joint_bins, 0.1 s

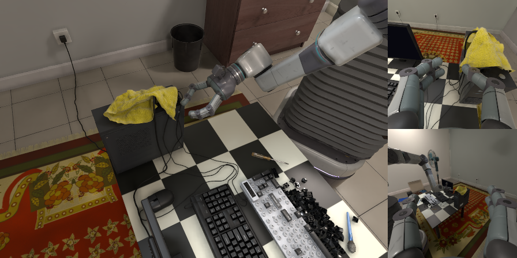R joints 65 12 -15 76 112 -95 32, 650 -39 649, -28 96 -7, 96 29 3, 126, tips 0 -75 146, 12 74 147, -12 74 147. L joints 21 86 -70 107 -11 -76 -125, 423 664 298, 42 81 -41, 89 -46 0, 34, tips 0 27 146, 12 -27 147, -12 -22 147. Torso joints 166. Camera 170 1085 839, 29 -53 -80, -84 -54 5

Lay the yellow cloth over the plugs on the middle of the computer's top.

128 128 128 128 128 128 128 255 128 128 128 128 128 128 128 128 128 128 128 128 128 128 128 128 125 128 128 128 128 128 128 128 127 128 128
